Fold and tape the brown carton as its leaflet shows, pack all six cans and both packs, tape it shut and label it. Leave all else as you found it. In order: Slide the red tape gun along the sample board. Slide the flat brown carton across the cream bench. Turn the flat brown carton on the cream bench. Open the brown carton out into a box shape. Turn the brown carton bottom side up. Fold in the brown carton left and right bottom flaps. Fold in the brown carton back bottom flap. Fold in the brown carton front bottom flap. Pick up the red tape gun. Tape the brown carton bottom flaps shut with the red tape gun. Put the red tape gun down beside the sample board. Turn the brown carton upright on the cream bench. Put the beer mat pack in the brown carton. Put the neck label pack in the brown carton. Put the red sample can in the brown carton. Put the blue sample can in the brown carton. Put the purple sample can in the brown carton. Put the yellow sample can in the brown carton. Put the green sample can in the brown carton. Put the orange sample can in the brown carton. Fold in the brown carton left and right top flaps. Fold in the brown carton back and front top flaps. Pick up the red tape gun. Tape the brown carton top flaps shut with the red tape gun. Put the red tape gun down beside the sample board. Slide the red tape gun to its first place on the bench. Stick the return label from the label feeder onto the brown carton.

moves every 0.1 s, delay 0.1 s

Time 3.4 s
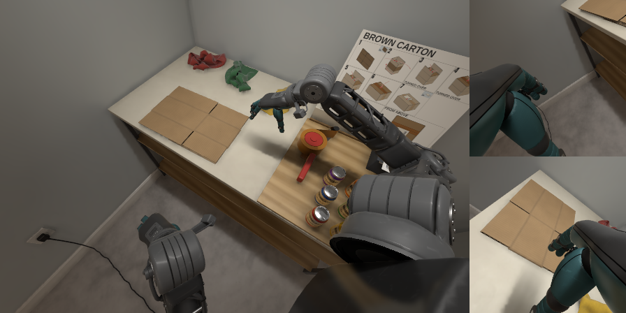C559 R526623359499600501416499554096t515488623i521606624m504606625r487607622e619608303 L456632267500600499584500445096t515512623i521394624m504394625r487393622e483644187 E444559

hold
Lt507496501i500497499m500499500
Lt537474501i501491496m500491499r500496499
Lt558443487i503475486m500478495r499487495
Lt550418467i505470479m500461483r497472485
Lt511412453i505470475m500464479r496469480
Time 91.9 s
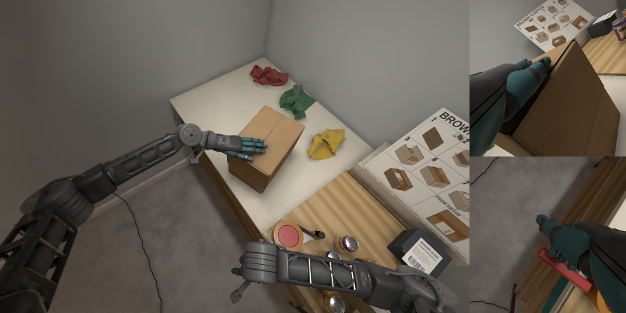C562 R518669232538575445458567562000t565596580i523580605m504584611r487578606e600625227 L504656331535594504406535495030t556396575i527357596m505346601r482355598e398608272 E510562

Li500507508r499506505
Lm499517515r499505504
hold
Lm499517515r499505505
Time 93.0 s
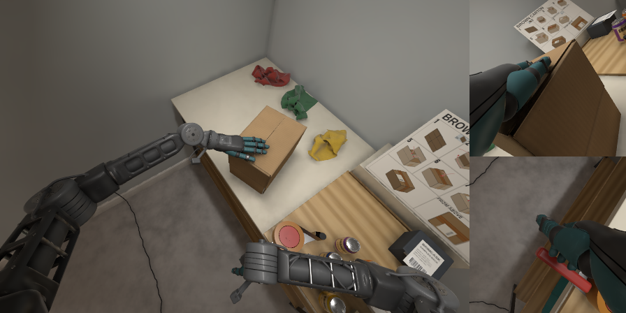C562 R518669232537575445458566562000t565596580i523580605m504584611r487578606e599625227 L505655331535593504407536497029t556397575i527357598m504347602r482357598e399609271 E510562

R494515502500501500500 L498507498498500505500r500504505
R492524505500502500500 L497512498498500509500m500510508r502503504
R490529507500503500500 L497515497497500509500i500500501m500509508
R491531505 L497517496497500509500i499499499m500512510r501502503
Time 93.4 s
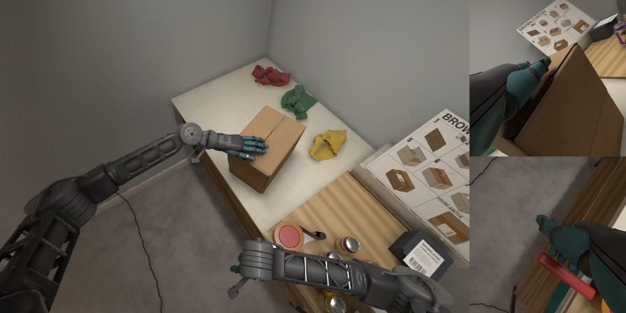C562 R516676234537575444460567563000t565596580i523580605m504584611r487578606e597627227 L505655331536593504407536497026t556397575i527360600m504350606r482358600e399609272 E510562

R492529505500501500500 L497518497497500509500i499500500m499511510r501501502
R496526502500501501500 L497517497498500509500i499502502m499512511r501501502
R498523498 Li499502502r500502502
R503519492 Li498503503r500504504
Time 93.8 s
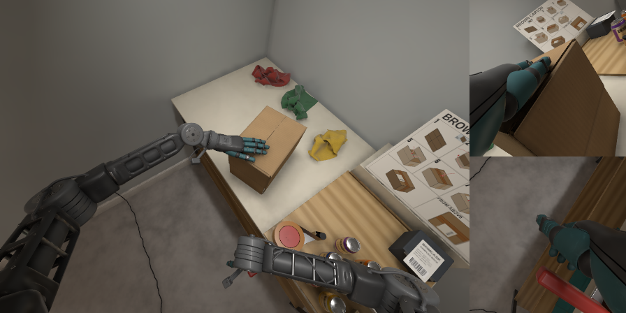C562 R513688236535574443460567563000t565596580i523580605m504584611r487578606e594629226 L504656331534594503406535496031t556397575i528355595m505345600r483354597e399609272 E510562

R507515488 L498515497r500505505
R509511485 Lm498516515r500503504
R510509483 Lr500504505
R510507483 L498514497i498504505m498517516r500504504
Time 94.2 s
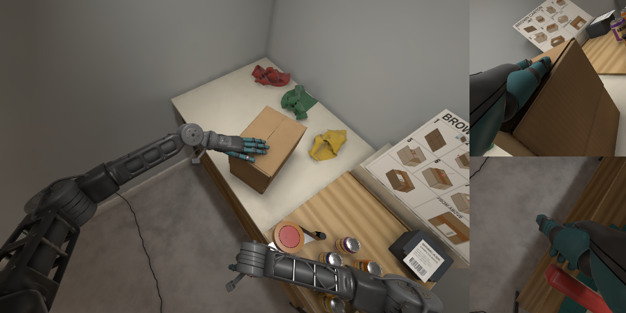C562 R516693231535575443460567563000t565596580i523580605m504584611r487578606e597630221 L504656331535594504406535497031t556397575i527355594m505345599r482354596e399609272 E510562

R510507484 Lr500506506
R509506487 Li498505506m498517517r500505505
R509505489 Lm498518517
R509503494 Li498506506
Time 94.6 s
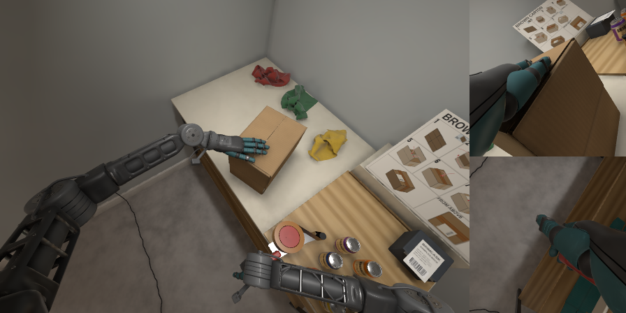C562 R519695226535575443460566563000t565596580i523580605m504584611r487578606e601629218 L504656331535594504406535497031t556397575i527355595m504345600r482354596e399609272 E510562

R508502497 Li498506507m498519517r501505505
R507501500
R505500501t500499500 L497515497497499509500m499519517r501505505
R504500501 Lr501505506
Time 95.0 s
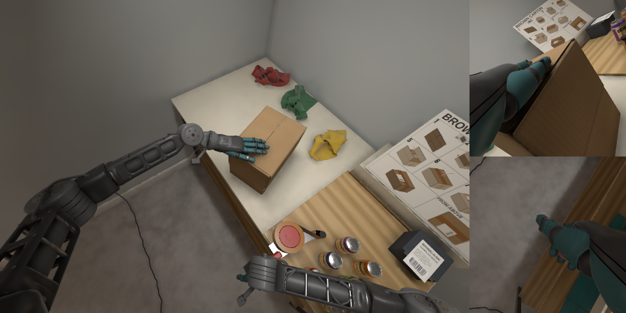C562 R523696225535575444460567563000t565596579i523580605m504584611r487578606e603628217 L505656331535594503406535496030t556397575i527356596m504346601r482355597e399609272 E510562

Rt499500500 Li498506506r501505505
Lm498519517r501505506
Ri499488493m500486493r501487493 Li498506506m498519518
Ri499487493m500485492r501486492
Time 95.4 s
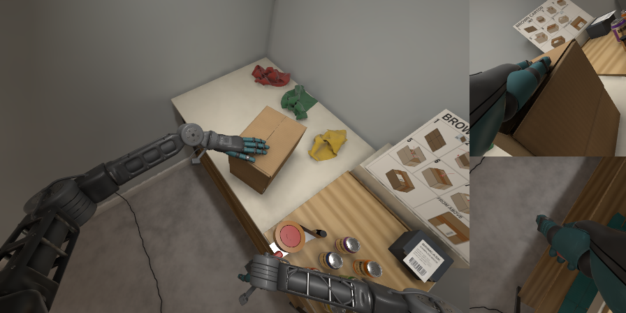C562 R523696226535575444460567563000t565595579i523577603m504581609r487575604e603627216 L505656331535594503406535496030t556397575i527356596m505346601r482355597e399609272 E510562

Ri499488492m500486492r501487492 Li498506507
Ri500490491m500489490r500489490 Lm498519517
Ri500491491m500490490r500491490 Lm498520517
Ri500492490m501491489r500492489
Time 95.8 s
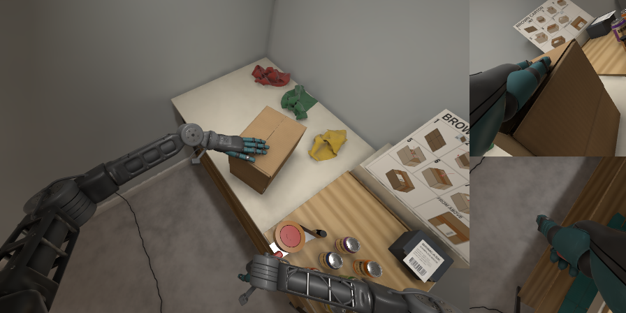C562 R523696226535575444460566563000t564596579i522561591m504563596r488558591e604627216 L505656331535594503406535496030t556397575i527356597m505346601r482355598e399609272 E510562

Ri500494490m501493489r500494489
Ri500500501m500493489r500494489 Li497506506
Rm500493488r500498497
Ri500500499m500497495
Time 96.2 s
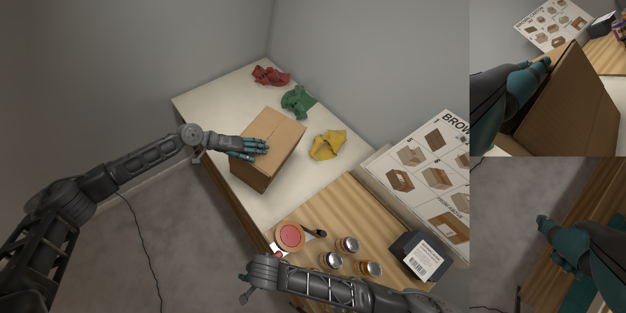C562 R523696226535574443460567563000t564596579i522558589m505553582r488551580e603627216 L505656331535594503406535496030t556397575i527357597m505347602r482356598e399609272 E510562

Ri500499499m500500499r500500499
Ri500498498m500500499r500499499 Lm498519517r501504504
Ri500498497r500499498
Ri500498496m500499497r500499497
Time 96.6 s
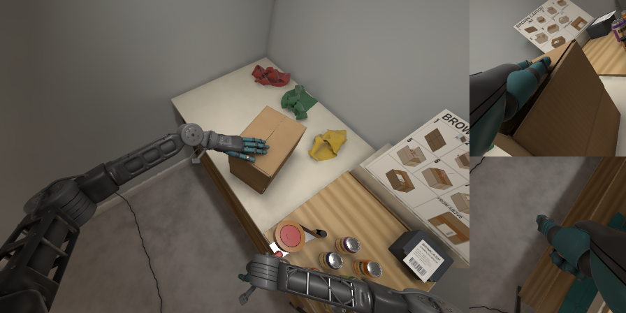C562 R523696226535574443460567563000t564596579i522557587m505552581r488551580e603627216 L505656331535594503406535496030t556397575i527357597m504346602r482356598e399609272 E510562

Ri500498496m500499497r500499497
Ri500498496m500499497r500499497 L497516498m498520518
Rm500499496r500499497
Ri500498497
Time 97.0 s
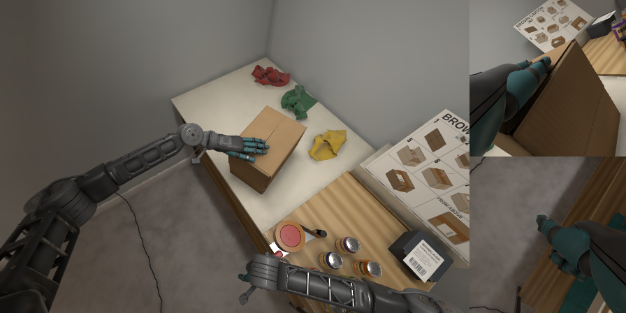C562 R523696226535575443460567563000t564596579i522554583m505550578r488551578e604627216 L505656331535594503406535496030t556397575i527357597m504346602r482355598e399609272 E510562

Ri500498497m500499496r500499497
Ri500498497
Ri500498497m500499496r500499497
Ri500498497 Lr501503504
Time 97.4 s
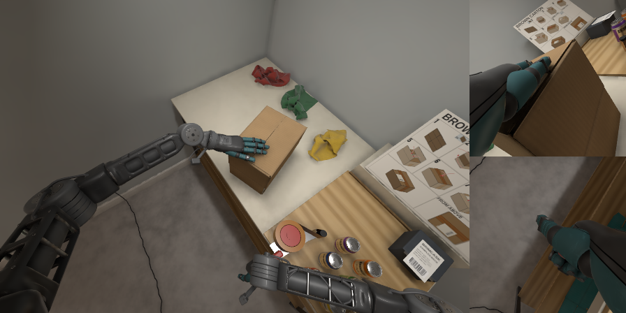C562 R523696226535575443460567563000t565595579i522552581m505549577r488550578e604627216 L505656331535594503406535496030t556397575i527357597m504346602r482356598e399609272 E510562

Ri500498497m500499496r500499497 Lm498521518
Ri500498497
Ri500499497m500499496r500499497 Lr500503503
Ri500499497 Lr501504504
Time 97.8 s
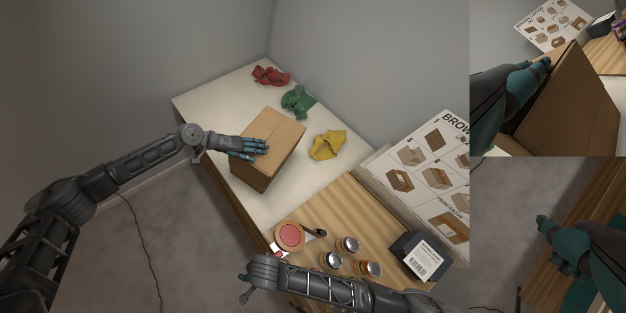C562 R523696226535575443460567563000t565595579i522550580m505548576r488549577e604627216 L505656331535594503406535496030t556397575i527357597m504346602r482355598e399609272 E510562

Ri500499497r500499497 Lr501503503
Ri500499497m500499496
Ri500499497
Ri500499497r500499497
Lr500503503
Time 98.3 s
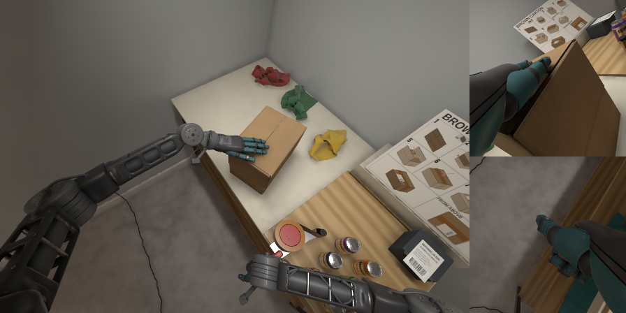C562 R523696226535575443460567563000t565595579i522549579m505547575r488548576e604627216 L505656331535594503406535496030t556397575i527357597m504346602r482355598e399609272 E510562

R500499499i500499496m500499496
R500492499r500499497
R500483499e503496505
R499473501501501501500i500499496e505493507
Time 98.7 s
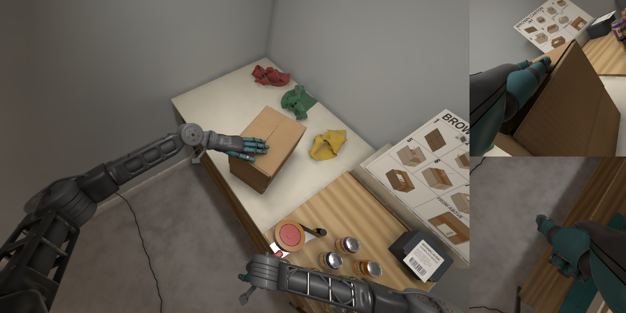C562 R523693226535574443460567563000t565595579i522548578m505546574r488548576e604626217 L505655331535594503406535496030t556397575i527357597m504346602r482355598e399609272 E510562

R497465505502502502500m500500496
R494456514504504506500i500499496
R491452523507506510500m500500496 Lm498521517r501502503
R488449531509508514500
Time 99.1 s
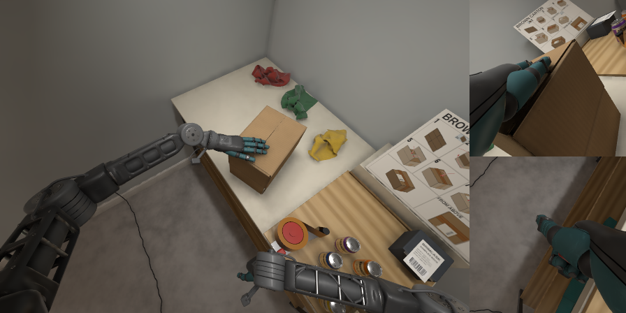C562 R520676231524579444457560567000t565595579i522546576m505545574r488548576e608622219 L505655331535594503406535496030t556397575i527357597m504347602r482355598e399609272 E510562

R486448534510510516500i500499496
R485447536510510517500m500500496 Lm498521518r501502502
R485448537511511517500 Li498505506m498522518
R485448538511510518500e507488505 Lr501501501
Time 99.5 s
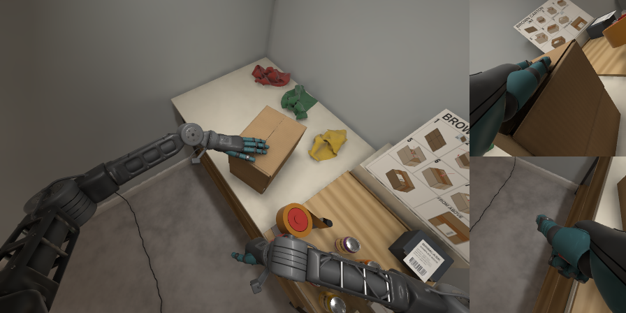C562 R513656246495588453454540580000t565595579i522546576m505545574r488547576e612617220 L505655331535594503406535496030t556397575i527357597m504347602r482355597e399609272 E510562

R487449538510510517500e508489506 Lr501503503
R496452540509509516500e509487504 Lm498522519
R504455541508509515500i500499496e511486500 Li498504505m498523519
R515458544506508513500
